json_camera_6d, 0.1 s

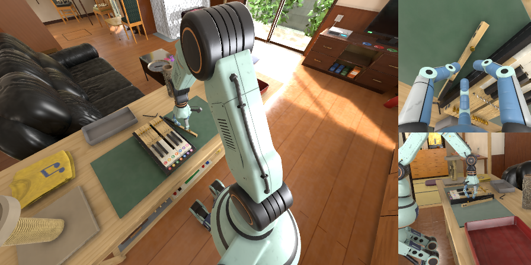R -88 -48 765, -1 60 80, -54 67 -50, 31, tips 0 -17 146, 23 13 147, -23 13 146. Base. Camera 673, 0 -58 -82
{"arm": {"position": [-0.088, -0.048, 0.765], "rotation": [0.839, 0.441, -0.319, -0.544, 0.670, -0.505], "gripper": 0.031, "thumb": [0.000, -0.017, 0.146], "index": [0.023, 0.013, 0.147], "middle": [-0.023, 0.013, 0.146]}, "base": [0.000, 0.000, 0.000]}

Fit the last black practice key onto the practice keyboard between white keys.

{"arm": {"position": [-0.092, -0.042, 0.779], "rotation": [0.842, 0.439, -0.313, -0.539, 0.690, -0.482], "gripper": 0.031, "thumb": [0.000, -0.017, 0.147], "index": [0.023, 0.013, 0.148], "middle": [-0.024, 0.013, 0.146]}, "base": [0.000, 0.000, 0.000]}
